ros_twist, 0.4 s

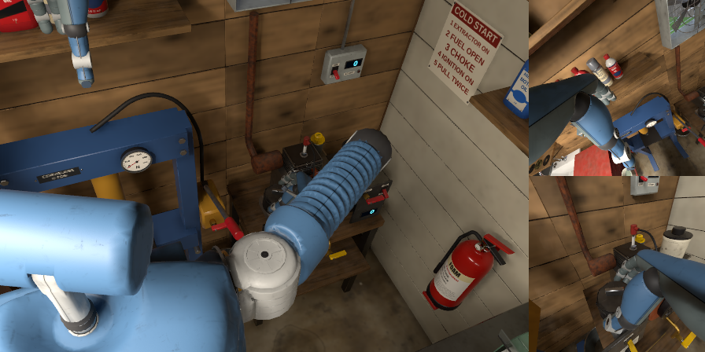R 634 -654 80, 42 40 -82, 69 -72 1, 105, tips 26 9 198, 42 139 200, 11 141 200, -19 69 90. L 500 -96 938, 0 0 -100, -100 0 0, 154, tips 26 17 196, 37 -167 199, 7 -168 200, -22 -168 194. Camera -305 -114 1438, 59 -29 -76, -38 -92 6

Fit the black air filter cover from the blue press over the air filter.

right_twist: {linear: {x: 0.002, y: 0.004, z: 0.000}, angular: {x: 0.01, y: 0.01, z: -0.42}}
right_gripper: {position: 0.090}
right_thumb: {thumb_x: 0.000, thumb_y: 0.000, thumb_z: 0.000}
right_index: {index_x: 0.000, index_y: 0.000, index_z: 0.000}
right_middle: {middle_x: 0.000, middle_y: 0.000, middle_z: 0.000}
right_ring: {ring_x: 0.000, ring_y: 0.000, ring_z: 0.000}
left_twist: {linear: {x: -0.001, y: 0.000, z: 0.000}, angular: {x: 0.00, y: 0.00, z: 0.00}}
left_gripper: {position: 0.154}
left_thumb: {thumb_x: 0.000, thumb_y: 0.000, thumb_z: 0.000}
left_index: {index_x: 0.000, index_y: 0.000, index_z: 0.000}
left_middle: {middle_x: 0.000, middle_y: 0.000, middle_z: 0.000}
left_ring: {ring_x: 0.000, ring_y: 0.000, ring_z: 0.000}
